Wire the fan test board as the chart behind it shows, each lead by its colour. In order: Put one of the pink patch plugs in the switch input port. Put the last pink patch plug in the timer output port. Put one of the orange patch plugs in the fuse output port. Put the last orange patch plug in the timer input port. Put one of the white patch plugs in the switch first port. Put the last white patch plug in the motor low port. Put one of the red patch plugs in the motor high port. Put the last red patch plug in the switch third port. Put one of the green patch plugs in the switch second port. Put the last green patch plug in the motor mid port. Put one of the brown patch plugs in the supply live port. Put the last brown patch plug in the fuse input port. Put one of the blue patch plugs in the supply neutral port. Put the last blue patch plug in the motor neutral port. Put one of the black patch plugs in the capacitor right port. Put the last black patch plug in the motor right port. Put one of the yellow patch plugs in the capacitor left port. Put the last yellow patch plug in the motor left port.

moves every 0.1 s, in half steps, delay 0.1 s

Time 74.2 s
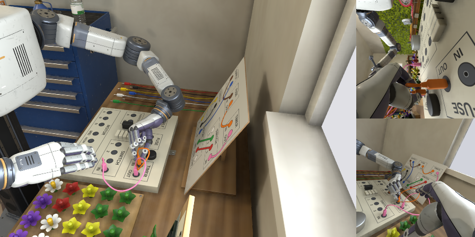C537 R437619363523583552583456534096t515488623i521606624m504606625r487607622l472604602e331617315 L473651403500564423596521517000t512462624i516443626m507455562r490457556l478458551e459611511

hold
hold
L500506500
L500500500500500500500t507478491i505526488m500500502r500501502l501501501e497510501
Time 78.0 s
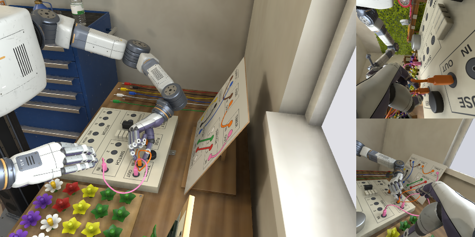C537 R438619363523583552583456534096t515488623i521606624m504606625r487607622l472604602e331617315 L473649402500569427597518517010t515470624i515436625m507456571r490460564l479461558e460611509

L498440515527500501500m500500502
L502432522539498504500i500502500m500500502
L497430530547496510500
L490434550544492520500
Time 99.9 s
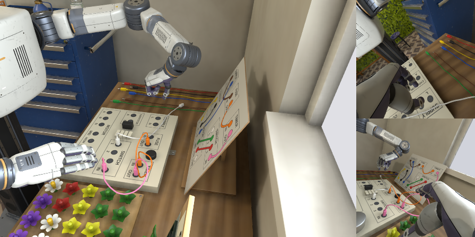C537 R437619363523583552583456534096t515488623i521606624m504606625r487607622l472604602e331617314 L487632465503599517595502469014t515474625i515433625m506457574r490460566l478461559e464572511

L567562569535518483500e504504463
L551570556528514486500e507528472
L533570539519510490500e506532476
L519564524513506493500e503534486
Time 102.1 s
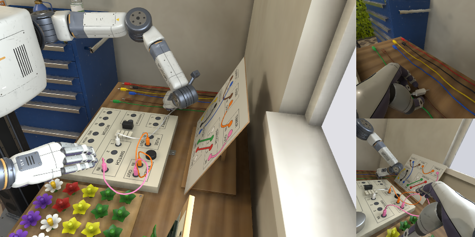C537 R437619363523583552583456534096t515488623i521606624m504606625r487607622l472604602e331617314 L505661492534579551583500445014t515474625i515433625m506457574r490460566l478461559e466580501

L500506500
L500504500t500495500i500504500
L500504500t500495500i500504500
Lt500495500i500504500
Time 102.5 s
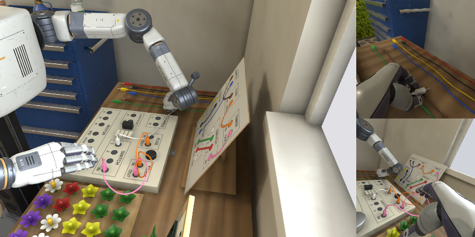C537 R437619363523583552583456534096t515488623i521606624m504606625r487607622l472604602e331617314 L505662492534579551583500445007t515468625i515437625m506457574r490460566l478461559e466581501

Lt500495500i500504500
Lt500495500i501504500
Lt499498499i500501500
Lt500490497i501509497m500500499r500500499l500500499
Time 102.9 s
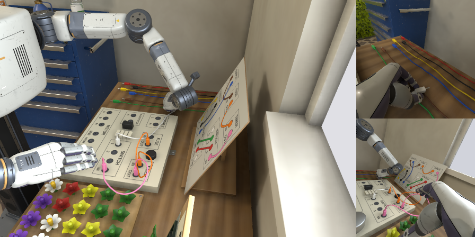C537 R437619363523583552583456534096t515488623i521606624m504606625r487607622l472604602e331617314 L505662492534579551583500445002t516465625i516440626m506457574r490460566l479461559e466581501

Lt501482494i503517494m500500497r500500497l501500497
L500494500t501484495i503515495
L499486497496500503500m500500497r500500497l501499497e499482502
L497466494490500506500m500500497r500500497
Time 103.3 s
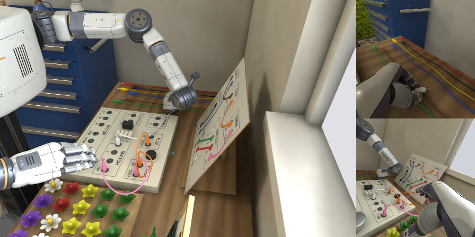C537 R437619363523583552583456534096t515488623i521606624m504606625r487607622l472604602e331617314 L505662492534579551583500445000t515463625i517441626m506457571r490460563l479461557e466581501

L489448487482500511500m500500497r500500497l500500498
L477428476472500514500m500500497r500500497l500500498
L463416463462502518500t502483494i502516494m500500497r500500497l500500498
L446410449453502519500t502480492i502519492m500500497l500499498e479438566
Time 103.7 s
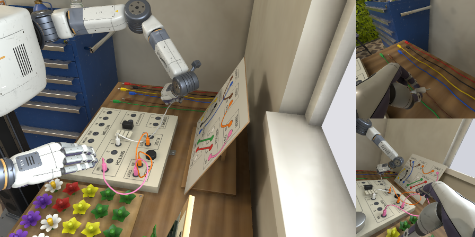C537 R437619363523583552583456534096t515488623i521606624m504606625r487607622l472604602e331617315 L502650488527588538583498444000t515463625i517442626m507456568r490460559l479460554e465573507

L432416441448502519500t503477491i503522491m500500497r500499498l500499498
L423428434446502518500t504475489i504525488m500500497
L416442430446500518500t505472488i506528487m500499498l500499499
L411460425449496517500t505469486i506530485r499499499l500499499e482498552
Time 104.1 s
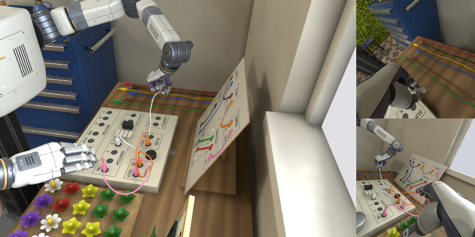C537 R437619363523583552583456534096t515488623i521606624m504606625r487607622l472604602e331617314 L487635474516599504583489445000t514462624i516442625m507456564r491459557l478459552e460563520

L409476421449494517500m500499499e485504542
L404492418450492520500r500498499e489516535
L402500417452490521500t505470485e492526530
L401506415454488525500e497532521
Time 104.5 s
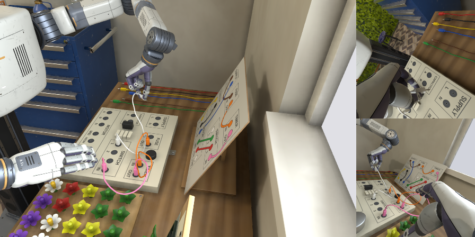C537 R437619363523583552583456534096t515488623i521606624m504606625r487607622l472604602e331617315 L467630457505595470587481454000t514462624i516442625m507455563r490458556l478458551e457564530

L402506413456486526500e500536516
L402510413459484525500e502542513
L398514413459482525500e503544506
L401520415463482525500
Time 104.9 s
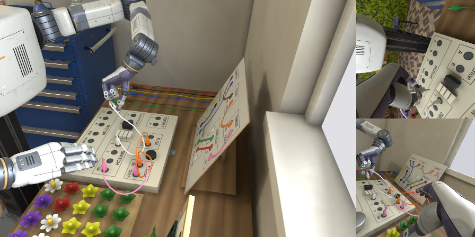C537 R437619363523583552583456534096t515488623i521606624m504606625r487607622l472604602e331617314 L447631439495582444593484468000t514462624i516442625m507455563r490457556l478458551e457570533

L408526419466484524500
L422540431471486523500e511560481
L439550445479488518500
L461558467487492511500
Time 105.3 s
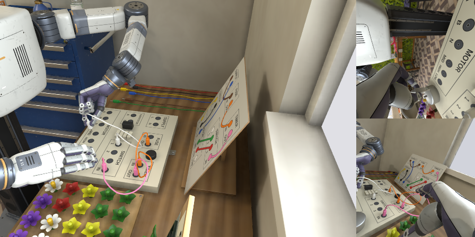C537 R437619363523583552583456534096t515488623i521606624m504606625r487607622l472604602e331617314 L430636423490567427598493481000t514462624i516442625m507455563r490457556l478458551e459581531

L478558483493496508500
L494546494
L499528497t504477491i504523490r499499499
L500514500t503485495i503516494m500500499
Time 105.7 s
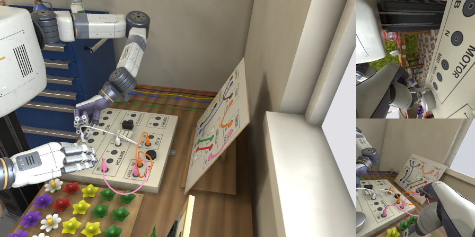C537 R437619363523583552583456534096t515488623i521606624m504606625r487607622l472604602e331617314 L426645420489563423599497483000t514462624i516442625m507455563r490457556l478458551e460590528

Lt502486495i502515494
hold
Li502515495
hold
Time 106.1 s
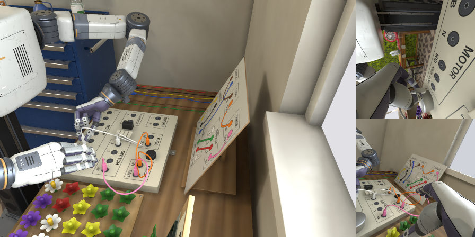C537 R437619363523583552583456534096t515488623i521606624m504606625r487607622l472604602e331617314 L426647420489563424599497483000t514463624i516442625m507455562r490457555l478458551e460591528

L500500500501500503500
L501502498504500509500
L504504497508500514500
L504504497509500517500e500522491
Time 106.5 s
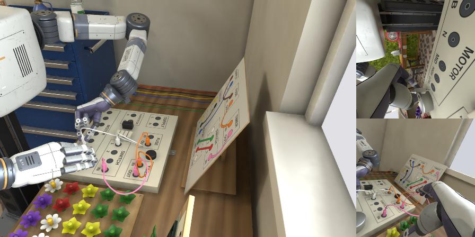C537 R437619363523583552583456534096t515488623i521606624m504606625r487607622l472604602e331617314 L425647420487564425599501483000t514463624i517441626m507455562r490457555l478458551e460592527

L503502499508500514500
hold
hold
hold
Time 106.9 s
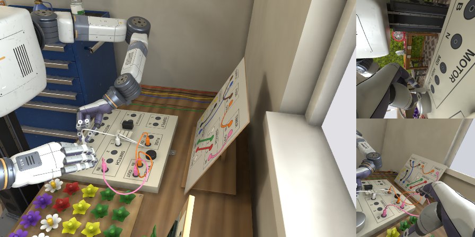C537 R437619363523583552583456534096t515488623i521606624m504606625r487607622l472604602e331617314 L426647420482567428598509484000t514463624i517441626m507455562r490457555l478458551e460595526

L501502498501500507500
L501504498502500513500e496528495
L501508498502500513500
L500510500e495526497
L500510500500500500500e497516498
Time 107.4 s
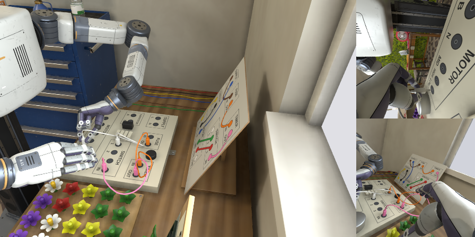C537 R437619363523583552583456534096t515488623i521606624m504606625r487607622l472604602e331617314 L426648420477566429597516484000t514463624i517441626m507455562r490457555l478458551e459599525

L500510500
hold
L500504500
Lt504486495m500500501
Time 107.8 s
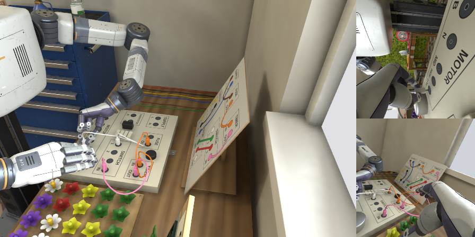C537 R437619363523583552583456534096t515488623i521606624m504606625r487607622l472604602e331617314 L426650420477566429597516484000t513463624i517441626m507455562r490457555l478458551e459601525

hold
hold
L500506500501500503500
L500510500500500504500
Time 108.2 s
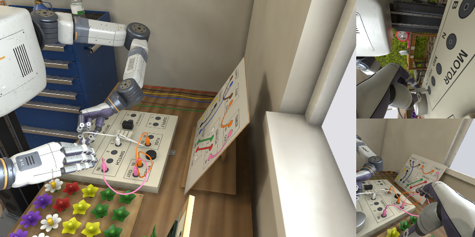C537 R437619363523583552583456534096t515488623i521606624m504606625r487607622l472604602e331617314 L426650420477566429597516484000t514463624i517441626m507455563r490457555l478458551e459601525

L503512499501500510500t503484495i502517493
L503512499502500513500t504481493i503520491e494528494
L503512499504500518500t505478492i504523490e492534493
L503512499502500517500t506475490i504525489e491534495
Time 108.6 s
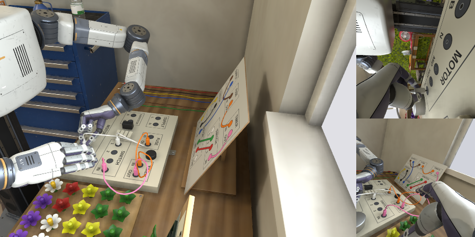C537 R437619363523583552583456534096t515488623i521606624m504606625r487607622l472604602e331617314 L426651420473565429596522484000t513463624i517442626m507455563r490457555l478458551e458604525

L503510499503500511500t508472488i505527487
Lt509470486i506530485
Lt510471486i506530484
L501506498500500500500
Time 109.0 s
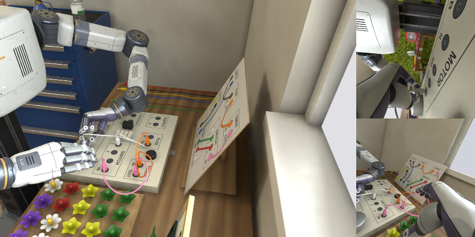C537 R437619363523583552583456534096t515488623i521606624m504606625r487607622l472604602e331617314 L426652420468564430594530484000t511462624i516442625m507455563r490457555l478458551e457608524

hold
hold
L500502500t505485495i502516494
L498500499t500501500i500501500e496510503
L498492499499500493500t500502500i500498500e496508503
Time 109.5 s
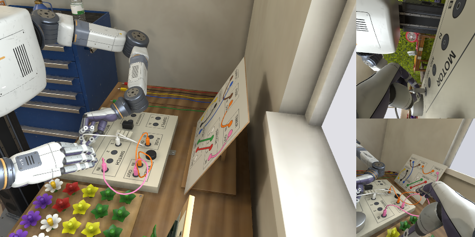C537 R437619363523583552583456534096t515488623i521606624m504606625r487607622l472604602e331617314 L426652420468564430594530484000t511461624i516441626m507455563r490457555l478458551e457608524

L497484498500500488500t500504500i500496500e498498503
L496476495501500487500i500496500
L495476497502502485500t505500501i500503500m500501508r500503507l501502506
L497482498502502488500
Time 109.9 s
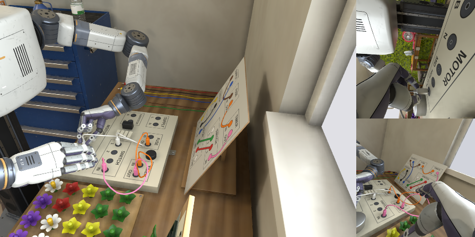C537 R437619363523583552583456534096t515488623i521606624m504606625r487607622l472604602e331617315 L425650419472566430596524484005t510466624i516438626m507455563r490457555l478458551e457608525

L500490500502500492500
L500500500500500496500t501499500r500500502
L500502500t500494500i500506500m499500504r500500504l500501503
L500504500
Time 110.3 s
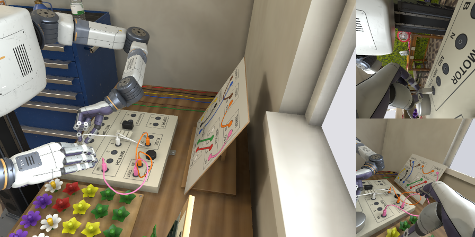C537 R437619363523583552583456534096t515488623i521606624m504606625r487607622l472604602e331617315 L425648419476568431597517483001t515465625i516442626m507456570r490460562l479460557e458605525

Lt500499499i501507499
L500504500t501492497i501509497
L502506501t502485495i503515495m500500497r500500497l501500498
L502508501t503479493i504520492
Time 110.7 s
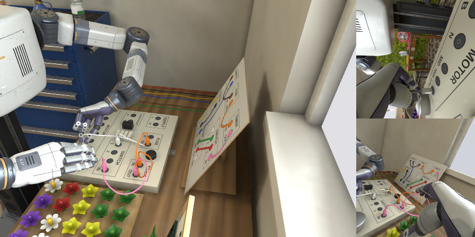C537 R437619363523583552583456534096t515488623i521606624m504606625r487607622l472604602e331617315 L425648419476568431597517483000t514463625i516446626m506456574r490460566l478461559e458605525

L503510502t503477491i504523490m501500497r500500497l501499497
L504514500m501500497r500500497l501499497
L506516501m500500497
L506518501t505480492m500500497r500500497l500500498
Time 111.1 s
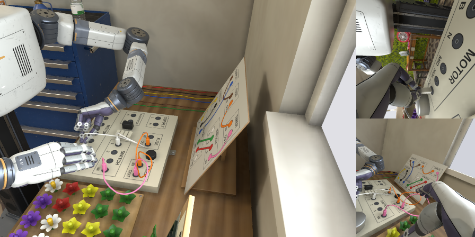C537 R437619363523583552583456534096t515488623i521606624m504606625r487607622l472604602e331617315 L425648419476568430597517483000t512458624i516447626m507456570r490460562l479460556e458606525

L507518504
L507518504m500500497r500499497l500500498
L509518505
L508518502m500500497r500499498l500499498
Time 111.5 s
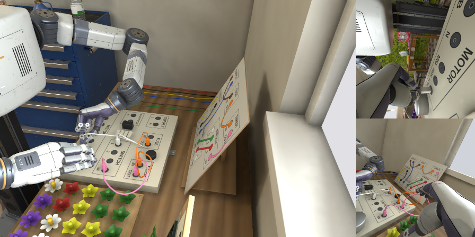C537 R437619363523583552583456534096t515488623i521606624m504606625r487607622l472604602e331617315 L426649419476567430597517483000t511457623i516446626m506456567r490460559l479460554e457606525

hold
L505518503
L503520504m500499498r500499499l500499499
hold
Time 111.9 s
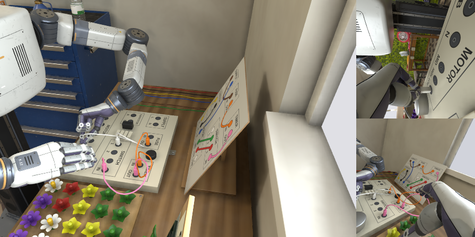C537 R437619363523583552583456534096t515488623i521606624m504606625r487607622l472604602e331617315 L426649419476567430597517483000t511457623i516446626m506456564r490459557l478459552e457606525

hold
L503518504t506485494i504520491m500500501
L503514502t505496498i502509496m500500504r500502502l501501503
L503508502t504509501i500495499m500500506r500502507l501503505
L503500504t504508501m500501506r500501505l500502504
